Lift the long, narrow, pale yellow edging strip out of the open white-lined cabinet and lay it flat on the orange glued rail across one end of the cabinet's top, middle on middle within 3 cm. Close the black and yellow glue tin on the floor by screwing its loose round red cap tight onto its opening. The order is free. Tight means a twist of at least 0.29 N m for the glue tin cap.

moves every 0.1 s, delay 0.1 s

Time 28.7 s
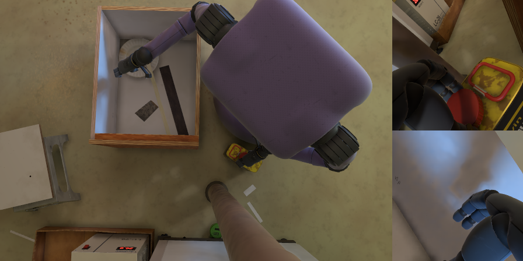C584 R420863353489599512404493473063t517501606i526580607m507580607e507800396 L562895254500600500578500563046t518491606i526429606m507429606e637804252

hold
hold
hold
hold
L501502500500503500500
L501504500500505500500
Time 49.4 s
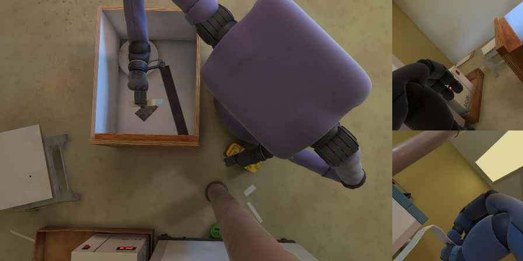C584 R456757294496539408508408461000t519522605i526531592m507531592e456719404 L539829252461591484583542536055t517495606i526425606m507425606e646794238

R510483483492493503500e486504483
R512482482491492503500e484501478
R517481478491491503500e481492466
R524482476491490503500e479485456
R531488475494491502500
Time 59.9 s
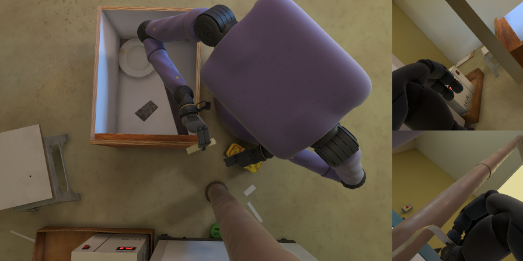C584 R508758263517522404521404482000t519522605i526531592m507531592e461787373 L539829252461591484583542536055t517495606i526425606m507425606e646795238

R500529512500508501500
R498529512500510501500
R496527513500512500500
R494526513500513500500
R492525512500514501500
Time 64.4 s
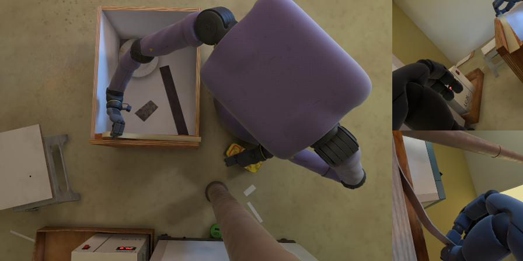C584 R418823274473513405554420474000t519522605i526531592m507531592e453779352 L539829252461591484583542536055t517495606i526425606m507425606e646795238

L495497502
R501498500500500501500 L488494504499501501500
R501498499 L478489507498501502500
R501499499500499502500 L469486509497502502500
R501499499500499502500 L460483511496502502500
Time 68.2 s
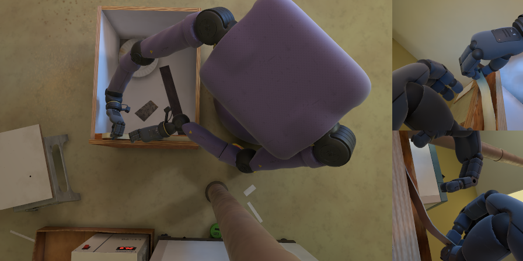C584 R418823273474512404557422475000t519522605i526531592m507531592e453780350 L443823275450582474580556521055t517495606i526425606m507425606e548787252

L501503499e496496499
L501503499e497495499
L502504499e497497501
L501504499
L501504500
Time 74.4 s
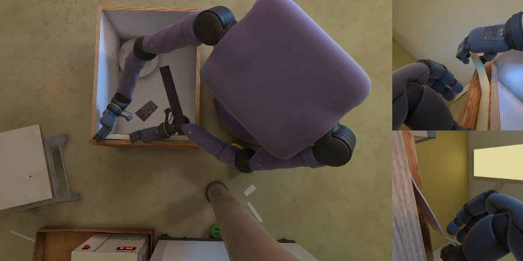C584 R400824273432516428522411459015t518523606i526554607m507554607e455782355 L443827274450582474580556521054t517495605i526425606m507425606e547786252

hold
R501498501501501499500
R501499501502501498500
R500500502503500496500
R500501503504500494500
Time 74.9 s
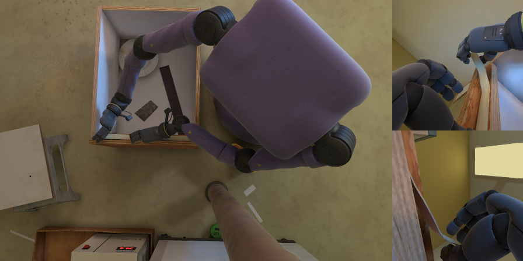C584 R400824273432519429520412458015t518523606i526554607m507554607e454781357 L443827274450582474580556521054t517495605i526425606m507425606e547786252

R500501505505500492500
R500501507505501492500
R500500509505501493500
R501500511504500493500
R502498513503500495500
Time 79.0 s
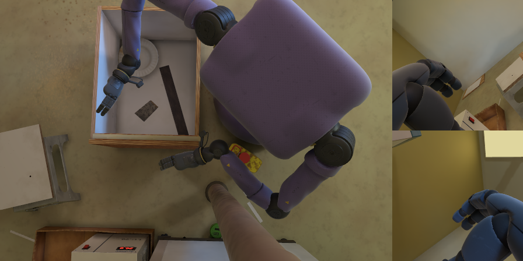C584 R414796301437541434502416445060t517503606i526578607m507578607e454749400 L477800249449582474580556521070t517503605i526417607m507417607e574784212

hold
hold
hold
hold
hold
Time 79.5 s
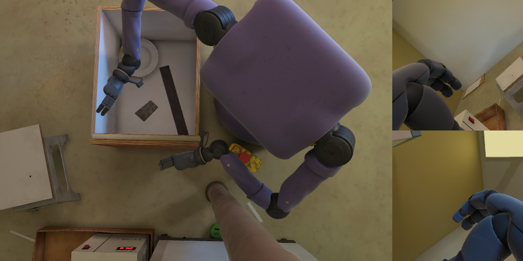C584 R414796301437541434502416445060t517503606i526578607m507578607e454749400 L477800249449582474580556521070t517503605i526417607m507417607e574784212

hold
hold
hold
hold
hold
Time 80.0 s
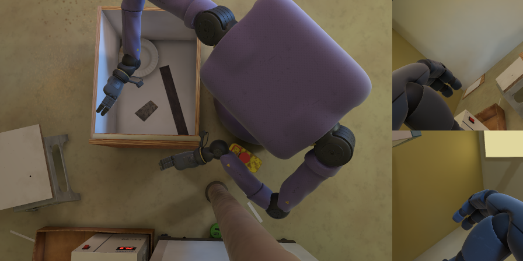C584 R414796301437541434502416445060t517503606i526578607m507578607e454749400 L477800248449582474580556521070t517503605i526417607m507417607e574784212

done
